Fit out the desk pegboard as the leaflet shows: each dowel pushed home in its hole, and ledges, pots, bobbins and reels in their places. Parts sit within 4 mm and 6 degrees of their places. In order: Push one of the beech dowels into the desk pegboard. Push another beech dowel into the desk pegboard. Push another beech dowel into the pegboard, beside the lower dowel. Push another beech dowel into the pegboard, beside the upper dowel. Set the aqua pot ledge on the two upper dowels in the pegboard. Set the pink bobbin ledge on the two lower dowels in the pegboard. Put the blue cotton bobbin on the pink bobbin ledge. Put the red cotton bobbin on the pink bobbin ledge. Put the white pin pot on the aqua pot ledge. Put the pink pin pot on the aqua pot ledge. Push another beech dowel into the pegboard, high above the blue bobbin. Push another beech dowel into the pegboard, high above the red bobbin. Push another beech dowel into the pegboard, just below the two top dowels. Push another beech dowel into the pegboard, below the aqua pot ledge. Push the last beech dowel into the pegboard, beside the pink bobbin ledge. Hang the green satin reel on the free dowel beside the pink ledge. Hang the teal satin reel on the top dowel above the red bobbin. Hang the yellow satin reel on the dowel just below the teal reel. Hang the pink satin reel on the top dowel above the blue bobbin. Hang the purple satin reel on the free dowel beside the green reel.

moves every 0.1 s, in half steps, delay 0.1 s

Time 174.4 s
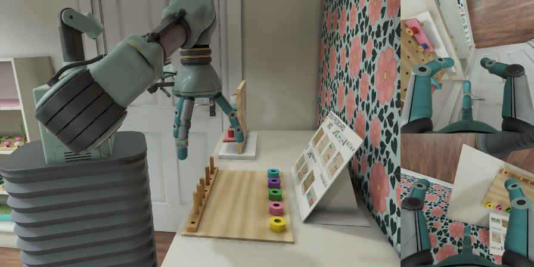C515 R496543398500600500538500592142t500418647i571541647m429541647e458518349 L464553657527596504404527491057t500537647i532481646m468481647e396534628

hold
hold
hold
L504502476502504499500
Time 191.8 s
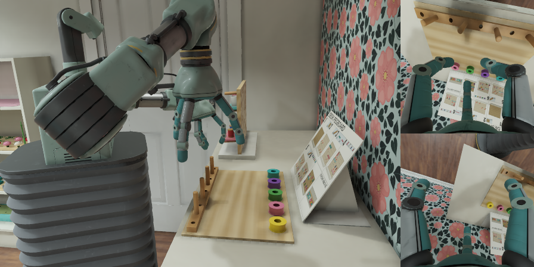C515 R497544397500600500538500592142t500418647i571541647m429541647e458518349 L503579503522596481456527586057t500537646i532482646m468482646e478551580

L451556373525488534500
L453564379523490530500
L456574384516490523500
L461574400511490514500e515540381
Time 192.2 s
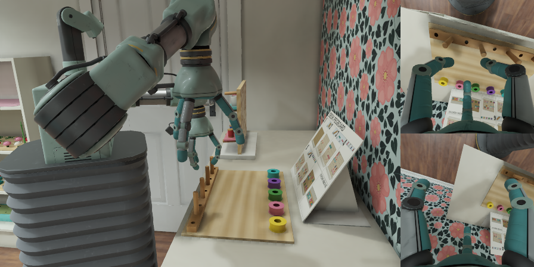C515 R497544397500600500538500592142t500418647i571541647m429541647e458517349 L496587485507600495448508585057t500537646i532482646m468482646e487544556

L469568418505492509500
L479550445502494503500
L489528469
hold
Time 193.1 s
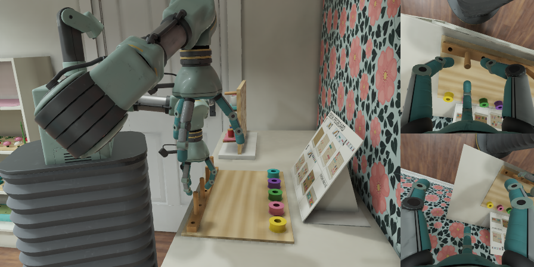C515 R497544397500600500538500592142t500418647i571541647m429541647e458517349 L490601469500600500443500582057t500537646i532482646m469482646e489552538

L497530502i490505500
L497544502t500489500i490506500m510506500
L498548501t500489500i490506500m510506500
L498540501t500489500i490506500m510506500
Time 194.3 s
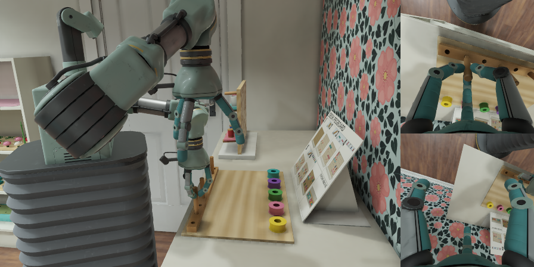C515 R497544397500600500538500592142t500418647i571541647m429541647e458517349 L491605470500600500443500582011t500515645i511493645m489494645e488557539

L537416581492488491500e497450581
L548426599484486482500e484476610
L557434610479488473500e471502627
L561446617475490466500
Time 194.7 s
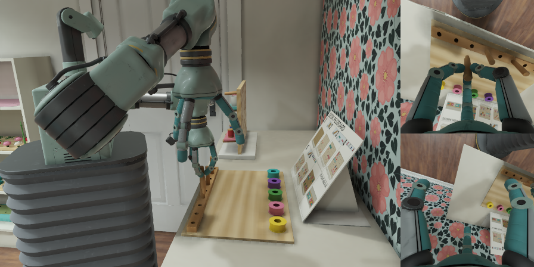C515 R497544397500600500538500592142t500418647i571541647m429541647e458517349 L497593482507600494438508578011t500515645i511493645m489494645e488548551

L563454621473492463500
L563460623474492460500
L560462627474494460500e421580620
L554466633475494459500e410588610
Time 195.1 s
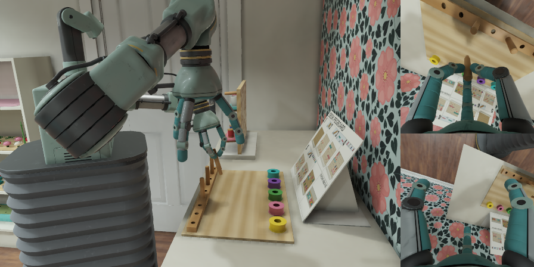C515 R497544397500600500538500592142t500418647i571541647m429541647e458518349 L509585501527594480438533571010t500515645i511493645m489494645e480554574

L549466639478496460500e401592599
L540468644480496459500e393586590
L531468645481496460500e389580579
L520468646483496461500e385574572
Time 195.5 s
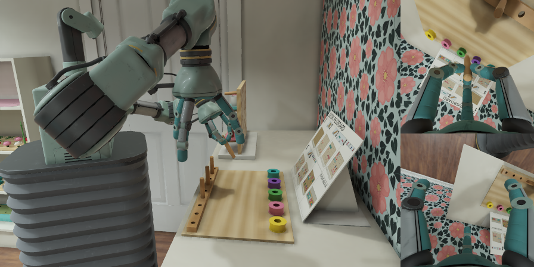C515 R497544397500600500538500592142t500418647i571541647m429541647e458518349 L518580522547582468447555564010t500515645i511493645m489494645e465567592

L512468647486494462500e382564564
L503468648488494461500e380558556
L493468647488494461500e378554545
L486468646489492462500e378550538
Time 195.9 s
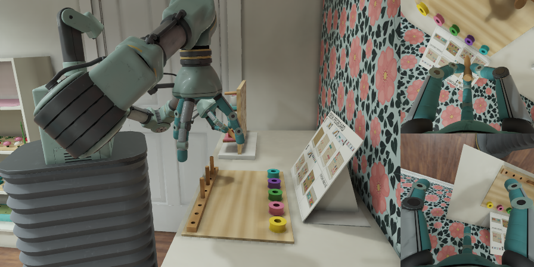C515 R497544397500600500538500592142t500418647i571541647m429541647e458518349 L521575543562569464457569558010t500515645i511493645m489494645e446578603

L478466646491492461500e382544529
L476466645491490461500e388542519
L473464645492488460500i491507494m510505494e396542506
L470464644492486460500e411544495
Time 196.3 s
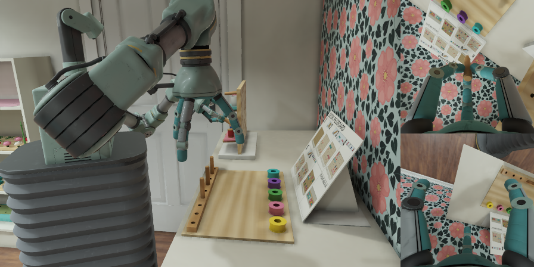C515 R496544397500600500538500592142t500418647i571541647m429541647e458518349 L519570567577552462470581551010t500515645i511493645m489494645e426586609

L471464641492486460500e427548483
L472466640491484459500e449552473
L479464639491482459500e469552465
L487466637490480457500e494550459
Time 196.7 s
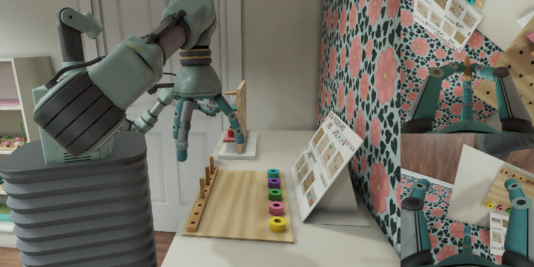C515 R496544397500600500538500592142t500418647i571541647m429541647e458518349 L516563590589532466486588545010t500515645i512493645m490494645e413593608

L497466630489480458500e517542459
L512470612490482464500e536530467
L521474590492484472500
L527480556496490481500
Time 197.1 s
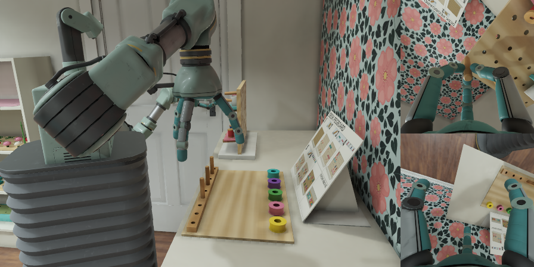C515 R496544397500600500538500592142t500418647i571541647m429541647e458518349 L516557614597506476504592538010t500515645i512493645m490494645e413600602

L525488529497494490500
L516492511
L507496503499498498500
hold
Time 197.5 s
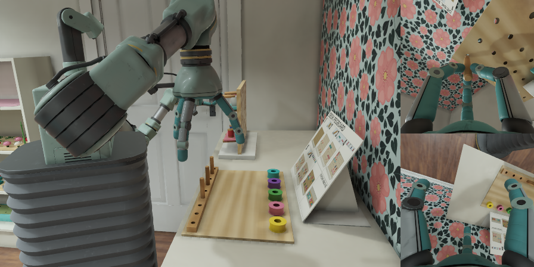C515 R497544397500600500538500592142t500418647i571541647m429541647e458518349 L520555619598500479508593537010t500515645i512493645m490494645e419600601

hold
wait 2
L502498499
L504498500
L506498499
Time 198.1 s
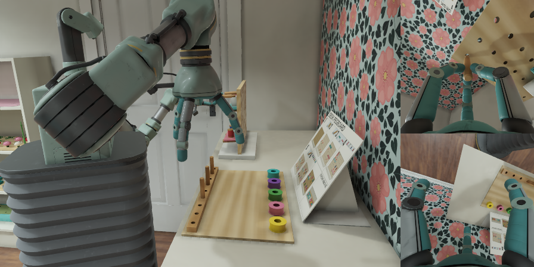C515 R497544397500600500538500592142t500418647i571541647m429541647e458518349 L521555619598500479508593537010t500515645i512493645m490494645e419600600

L506498499
L508498498
L509498499
L511498498
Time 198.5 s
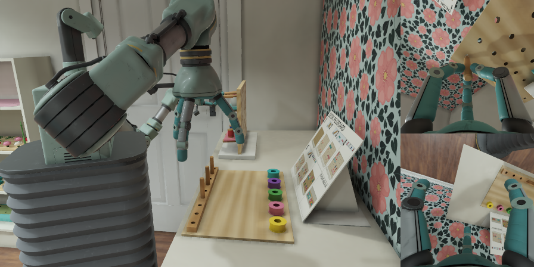C515 R497544397500600500538500592142t500418647i571541647m429541647e458518349 L522555619598500479508593537010t500515645i512493645m490494645e420600600

L510496497
hold
L502496499
hold
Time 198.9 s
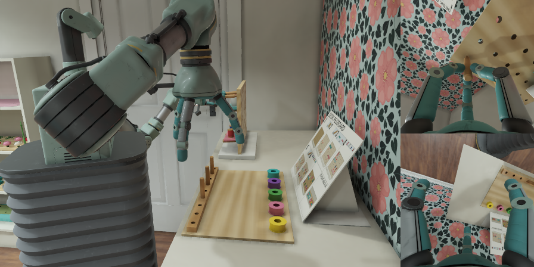C515 R497544397500600500538500592142t500418647i571541647m429541647e458518349 L524555619598500479508593537010t500515645i512493645m490494645e422600600

hold
hold
hold
L496498500
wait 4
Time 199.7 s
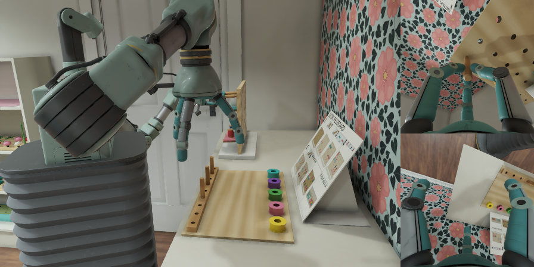C515 R497544397500600500538500592142t500418647i571541647m429541647e458518349 L524555619598500479508593537010t500515645i512493645m490494645e422600600

hold
L502496499
L506496499501498502500
L510496497t500491496i491506495m509505495
L511496496500496504500
L511494496
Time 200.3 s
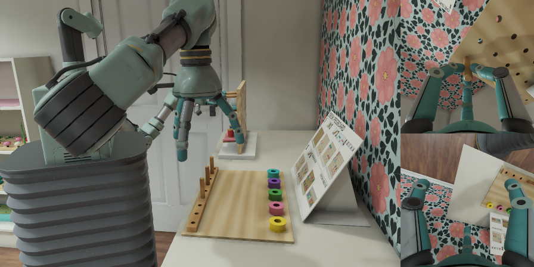C515 R497544397500600500538500592142t500418647i571541647m429541647e458518349 L525555619598501480507592537010t500515645i512493645m490494645e423599600

L510494497
L505494497501498502500
hold
L499498498
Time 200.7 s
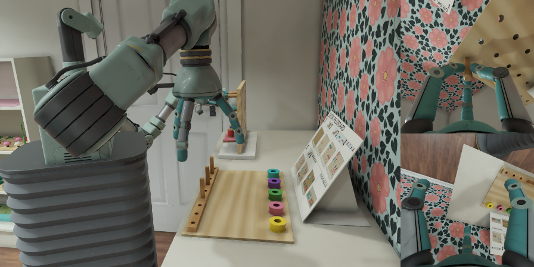C515 R497544397500600500538500592142t500418647i571541647m429541647e458518349 L527555618598502481505593537010t500515645i512493645m490494645e424599600

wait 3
Lt500493496i493504496m507504496
Lt500498499i498502499m502501499
Lt500501500i501500500m499500500
Lt500502500i502499500m498499500
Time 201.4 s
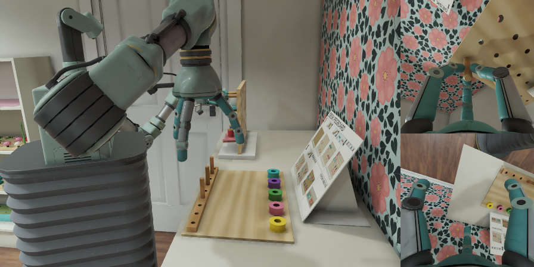C515 R497544397500600500538500592142t500418647i571541647m429541647e458518349 L527555618598503482504592538012t500515645i512493645m489494645e424599600

Lt500503500i503499500m497499500
Lt500504500i504498500m497498500
Lt500512501i511494501m488493501
Lt500518501i516490501m482490501
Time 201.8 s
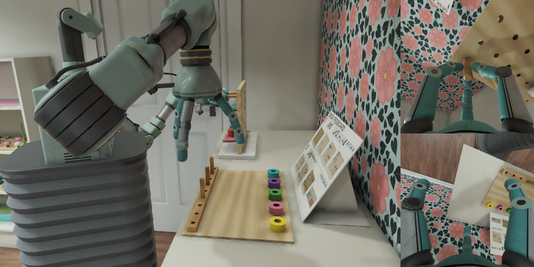C515 R497544397500600500538500592142t500418647i571541647m429541647e458518349 L527555618598503482504592538020t500520646i516491645m486492645e424599600

L496496500i514492501m484491501
hold
Li504498500
Lt500501500i502499500
